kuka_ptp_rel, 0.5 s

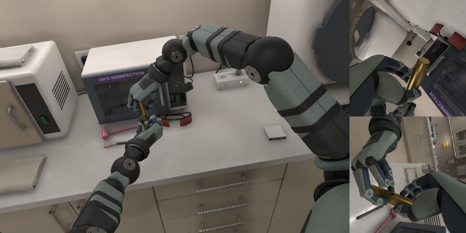R joints 139 -2 -26 65 -67 -24 -33, 622 -156 198, 33 -4 -94, 33 94 8, 16, tips 13 23 105, 18 52 105, 3 52 105, -10 45 102. L joints 114 5 38 80 -42 6 -150, 609 -149 161, 84 -54 1, 54 84 2, 16, tips 11 -23 104, 20 -51 105, 6 -52 105, -9 -36 47. Torso joints 679. Camera 150 226 642, 52 -57 -63, -79 -60 -10

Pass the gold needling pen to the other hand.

R: GRIP(0.9)
L: PTP_REL {A1 0.28, A2 0.22, A3 -0.11, A4 0.63, A5 -0.10, A6 0.22, A7 -0.18}
L: GRIP(18.4)
L: SET_thumb({thumb_x -2.1, thumb_y 16.8, thumb_z 4.6})
L: SET_index({index_x 1.4, index_y -7.9, index_z 2.1})
L: SET_middle({middle_x 0.9, middle_y -10.0, middle_z 2.9})
